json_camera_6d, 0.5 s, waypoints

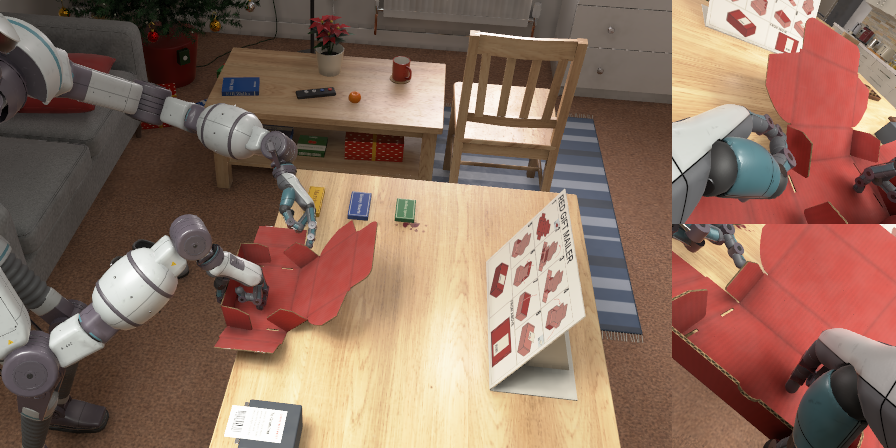R -230 191 1884, -11 76 64, 99 6 10, 39, tips 22 20 153, 21 104 154, 8 54 91. L -138 26 2030, -40 87 -27, -92 -38 12, 0, tips 44 -95 117, 40 -136 149, 7 -50 80. Base. Camera 2161, 2 -76 -64
{"right": {"position": [-0.230, 0.191, 1.884], "rotation": [-0.041, -0.644, 0.764, 0.993, 0.056, 0.100], "gripper": 0.039, "thumb": [0.022, 0.020, 0.153], "index": [0.021, 0.104, 0.154], "middle": [0.008, 0.054, 0.091]}, "left": {"position": [-0.138, 0.026, 2.030], "rotation": [-0.002, -0.297, -0.955, -0.915, -0.384, 0.122], "gripper": 0.000, "thumb": [0.044, -0.095, 0.117], "index": [0.040, -0.136, 0.149], "middle": [0.007, -0.050, 0.080]}, "base": [0.000, 0.000, 0.000]}

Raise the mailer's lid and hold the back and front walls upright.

{"right": {"position": [-0.233, 0.201, 1.892], "rotation": [-0.042, -0.641, 0.766, 0.987, 0.094, 0.133], "gripper": 0.037, "thumb": [0.022, 0.020, 0.153], "index": [0.021, 0.102, 0.155], "middle": [0.008, 0.055, 0.091]}, "left": {"position": [-0.108, 0.033, 2.051], "rotation": [-0.106, -0.521, -0.847, -0.922, -0.268, 0.281], "gripper": 0.000, "thumb": [0.045, -0.096, 0.117], "index": [0.041, -0.136, 0.149], "middle": [0.007, -0.050, 0.080]}, "base": [0.000, 0.000, 0.000]}
